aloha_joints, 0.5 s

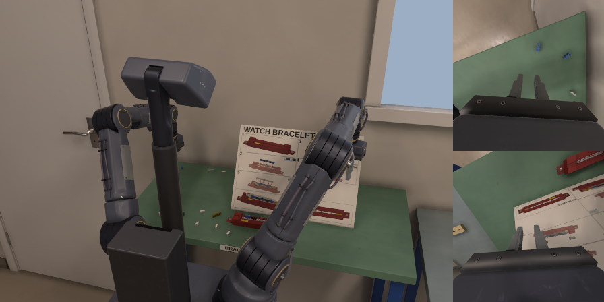R joints 21 13 14 77 -23 88 8, 441 -378 181, 0 0 -100, 26 97 0, 23. L joints 0 32 -1 76 -21 73 -108, 536 266 70, 0 0 -100, 91 -41 0, 23. Torso joints 484. Base. Camera -766 -379 887, 84 27 -47, 29 -96 -3
[-0.008, 0.554, -0.010, 1.333, -0.362, 1.274, -1.883, 0.21, 0.369, 0.220, 0.249, 1.347, -0.403, 1.533, 0.139, 0.21, 0.484, 0.000, 0.000, 0.000]

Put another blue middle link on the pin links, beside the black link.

[0.103, 0.688, -0.004, 1.142, -0.360, 1.286, -2.067, 0.21, 0.370, 0.219, 0.249, 1.348, -0.403, 1.534, 0.139, 0.21, 0.484, 0.000, 0.000, 0.000]
